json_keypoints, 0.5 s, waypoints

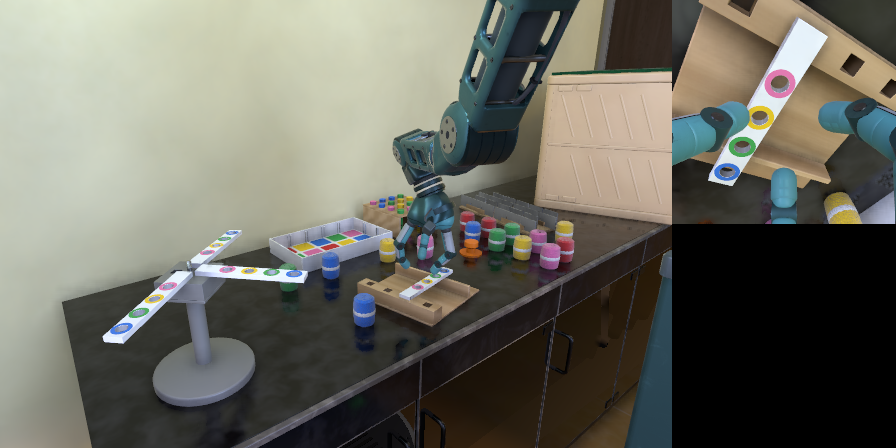R 446 -175 95, 17 4 -98, 96 20 17, 51, tips 0 -34 152, 29 17 152, -29 17 152. Base. Camera -167 448 475, 79 -52 -32, -56 -83 -4
{"arm": {"points": [425.4, -179.5, 213.5, 411.4, -182.2, 89.1, 480.1, -167.9, 101.5], "thumb": [0.0, -34.0, 152.3], "index": [29.4, 17.0, 152.3], "middle": [-29.2, 16.9, 151.9]}, "base": [0.0, 0.0, 0.000]}

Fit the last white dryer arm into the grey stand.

{"arm": {"points": [427.8, -180.3, 162.8, 413.7, -183.1, 38.5, 482.5, -168.6, 50.8], "thumb": [0.0, -34.1, 152.3], "index": [29.4, 17.2, 152.3], "middle": [-29.2, 17.1, 151.8]}, "base": [-0.1, 0.0, 0.000]}
